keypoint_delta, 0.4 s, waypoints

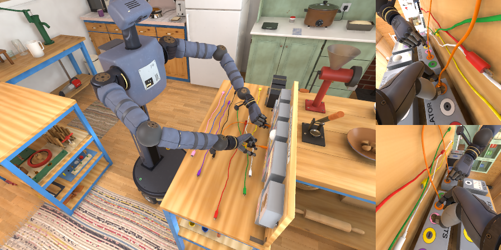R 272 772 578, 76 57 -31, 38 0 93, 12, tips 15 28 124, 15 66 126, 6 43 74, -10 40 66, -21 39 59. L 382 776 753, 80 49 -35, 41 0 91, 0, tips 18 -35 124, 16 -56 126, 7 -45 63, -10 -43 56, -22 -42 51. Base. Camera 1691, -5 70 71, 100 7 0

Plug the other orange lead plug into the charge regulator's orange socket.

R502501500497501495501501504t501500500i500500500m500500500r500500500l500500500 L506500500503498506500498498t500477491i505523489r499500500l500500500 B500500500
